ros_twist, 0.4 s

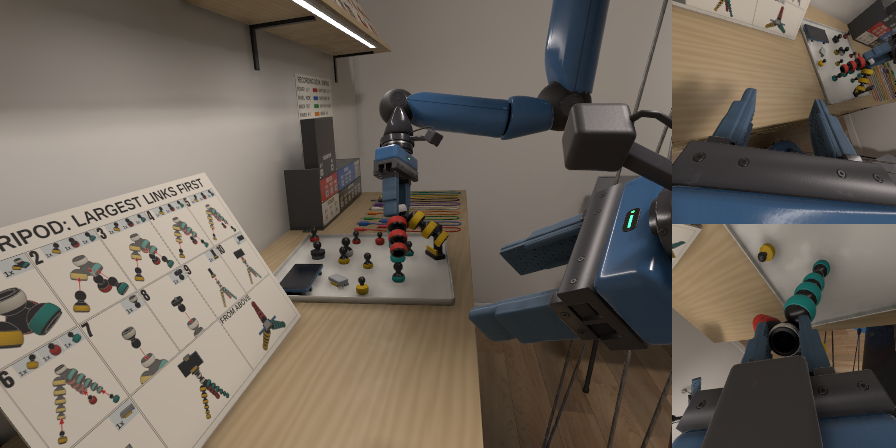R 446 -178 970, 13 46 -88, -60 -67 -44, 33. L 450 303 1024, 44 -75 -50, -62 -65 43, 60. Base. Camera 589 592 1167, -3 -96 -26, -100 5 -8

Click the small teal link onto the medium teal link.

right_twist: {linear: {x: -0.001, y: -0.002, z: -0.057}, angular: {x: 0.00, y: 0.00, z: 0.00}}
right_gripper: {position: 0.000}
left_twist: {linear: {x: 0.000, y: 0.000, z: 0.000}, angular: {x: 0.00, y: 0.00, z: 0.00}}
left_gripper: {position: 0.060}
cmd_vel: {linear: {x: 0.000, y: 0.000}, angular: {z: 0.000}}
